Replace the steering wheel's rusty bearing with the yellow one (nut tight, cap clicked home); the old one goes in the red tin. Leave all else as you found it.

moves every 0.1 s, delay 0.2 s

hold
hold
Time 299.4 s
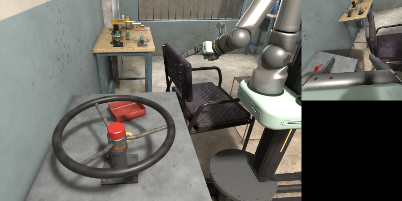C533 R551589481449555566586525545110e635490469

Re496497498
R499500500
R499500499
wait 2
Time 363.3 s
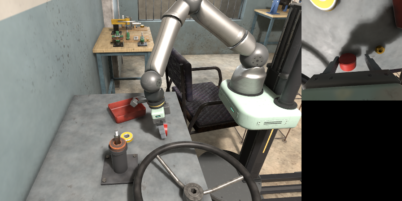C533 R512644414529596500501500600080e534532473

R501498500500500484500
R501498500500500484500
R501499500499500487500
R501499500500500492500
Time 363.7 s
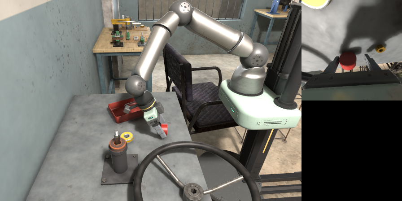C533 R513643414550587500501500600080e529540474

R500499500
R500500500500500499500
hold
R500500500500500500460
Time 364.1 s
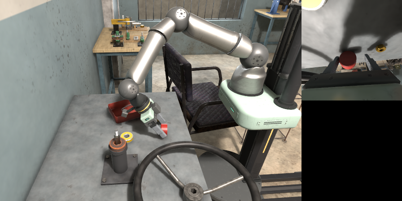C533 R513643414558581500501500600080e526546474

R500500500500500500460
R500500500500500500460
R500500500500500500460
R500500500500500500490
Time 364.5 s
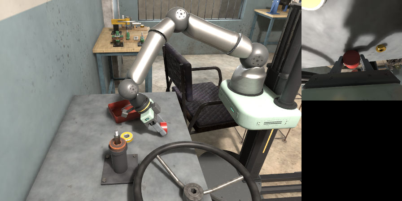C533 R513643414559581499501500600051e526547474

R500500500500500500490
R500500500500500500490
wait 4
R500494500
R500489500500500501500
R500488500500500503500
R500491500500500506500
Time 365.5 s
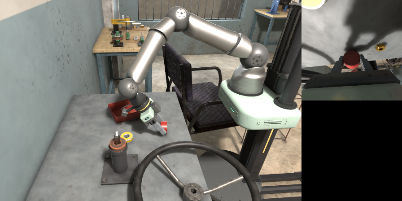C533 R513641414559581499501500600050e527546474

R499496500500500511500
R499502500500500515500
R499504500501500517500
R499504500501500518500
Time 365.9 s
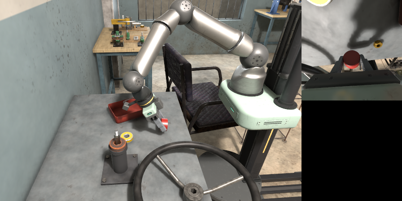C533 R513638414548588499501500600050e530539475

R499503499500500519500
R499503500500500519500
R499502500500500518500
R498502500500500518500
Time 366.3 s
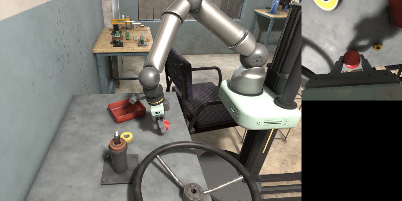C533 R512640414521598500501500600050e537527473

R498503500501500518500
R499502500501500518500
R499501500500500519500
R499501501500500519500
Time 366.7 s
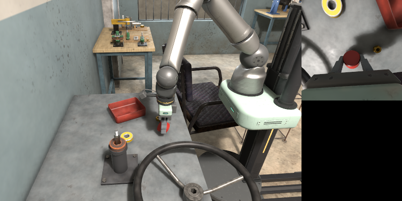C533 R512642414494600501501499600050e546517466

R498501500501500517500
R498500500501500516500
R499500500500500516500e521495467
R500499500500501516500
